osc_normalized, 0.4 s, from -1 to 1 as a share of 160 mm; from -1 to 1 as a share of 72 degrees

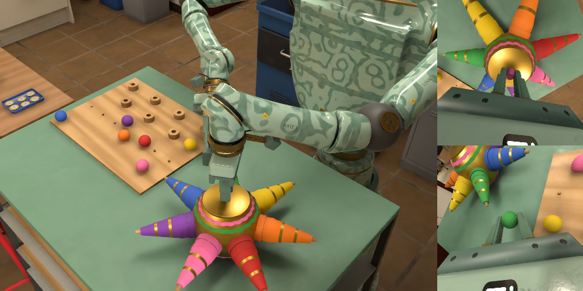R 400 -180 926, 59 50 -63, 45 -85 -26, 31. L 574 24 1013, 0 -1 -100, 85 53 0, 16. Base. Camera 1050 468 1700, -54 -53 -65, -69 72 -2

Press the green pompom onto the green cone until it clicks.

[-0.029, 0.302, -0.050, -0.097, -0.176, 0.126, 1.00, 0.000, 0.000, 0.000, 0.000, 0.000, 0.000, 1.00, 0.000, 0.000, 0.000]
